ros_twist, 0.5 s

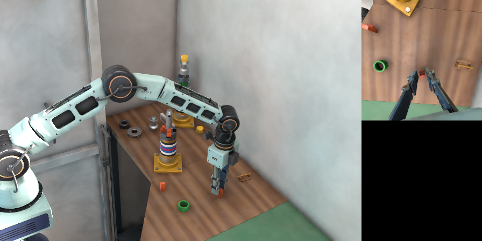R 646 -173 47, 0 0 -100, 94 33 0, 26. Base. Camera -77 -1026 1092, 45 69 -57, 85 -52 4

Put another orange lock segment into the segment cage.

twist: {linear: {x: 0.000, y: -0.001, z: -0.007}, angular: {x: 0.00, y: 0.00, z: 0.00}}
gripper: {position: 0.007}
cmd_vel: {linear: {x: 0.000, y: 0.000}, angular: {z: 0.000}}
